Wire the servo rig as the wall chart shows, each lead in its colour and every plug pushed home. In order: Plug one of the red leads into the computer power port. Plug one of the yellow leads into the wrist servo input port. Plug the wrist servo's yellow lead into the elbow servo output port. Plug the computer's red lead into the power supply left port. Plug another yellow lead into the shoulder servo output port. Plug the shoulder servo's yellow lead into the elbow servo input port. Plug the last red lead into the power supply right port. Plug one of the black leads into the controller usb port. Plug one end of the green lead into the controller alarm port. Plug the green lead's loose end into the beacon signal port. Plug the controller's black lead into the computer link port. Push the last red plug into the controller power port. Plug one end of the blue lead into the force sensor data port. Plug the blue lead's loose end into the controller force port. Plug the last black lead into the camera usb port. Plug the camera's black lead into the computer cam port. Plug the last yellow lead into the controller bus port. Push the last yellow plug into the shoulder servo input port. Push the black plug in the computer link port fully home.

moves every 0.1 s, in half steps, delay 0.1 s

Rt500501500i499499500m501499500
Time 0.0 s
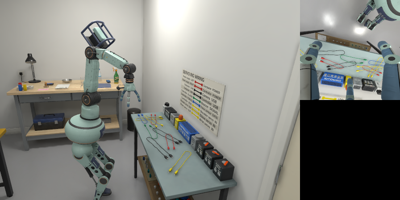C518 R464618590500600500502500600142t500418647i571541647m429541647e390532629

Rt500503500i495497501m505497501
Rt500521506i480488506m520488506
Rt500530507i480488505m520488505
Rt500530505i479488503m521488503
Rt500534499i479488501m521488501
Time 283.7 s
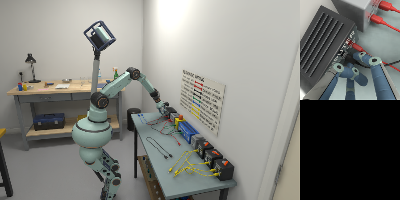C518 R544688697549585484415543469023t500528601i517507647m490507642e464577665

R510500502
R512500501
hold
R511498503
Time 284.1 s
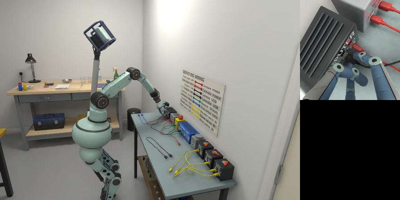C518 R544688697549586484415543469024t500528600i517507647m490508642e464577664

R511498508
R511500508
R510502506
R509504504
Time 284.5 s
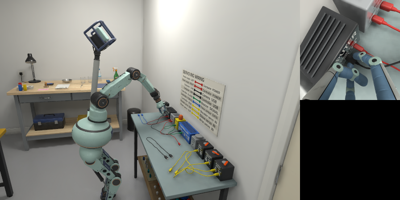C518 R545688698549586484415543469024t500528600i517507647m490507642e464578665

R510506502
R512504501
R512500501
hold
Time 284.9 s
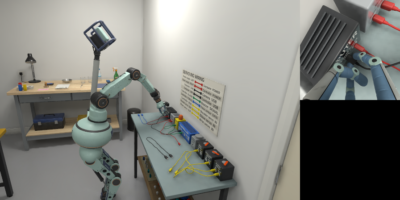C518 R545688698549585484415543469023t500528600i517508647m490507642e465578665

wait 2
R507502501
R504502500
R502502499
R499502498
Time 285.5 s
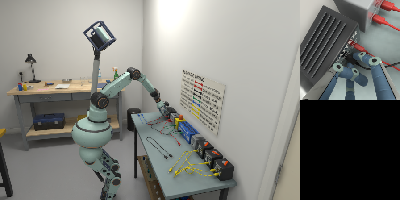C518 R545688698549585484415543469023t500528600i517507647m490507642e465578665

R496502497
R497500499
R497500499
R497500499
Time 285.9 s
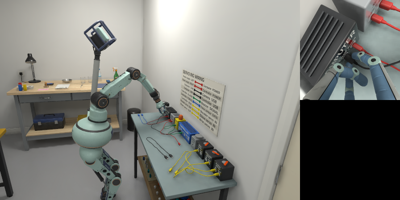C518 R544688698550585484415543469022t500528600i517504647m489503642e464577665

R497500499
hold
hold
Rt500500502i502502500m497503499
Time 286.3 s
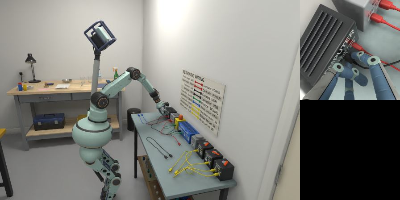C518 R544688698550585484415543469021t500528601i517503647m490502642e464577665

Rt500499500i507504500m492505499
Ri509506500
Rt500500499m492505498
Ri499503500m494505503
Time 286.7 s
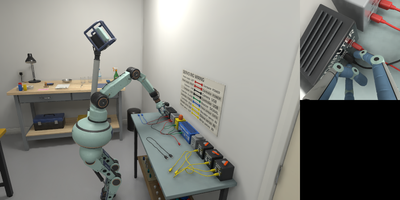C518 R544688698550585484415543469031t500527601i523507646m483506640e464577665

Ri494502500m498503504
Rt500500501i492501500m501501504
Rt500500502i496501500m502500503
Rm502500502
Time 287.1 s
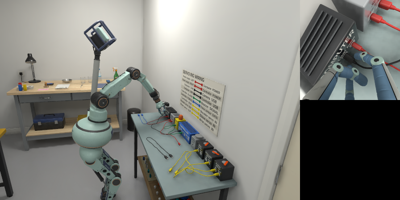C518 R544688698550585484415543469032t500528601i518509647m480510644e464577665

hold
Ri500501500
hold
R497496499
R485474497500502500500
R473454487500506500500
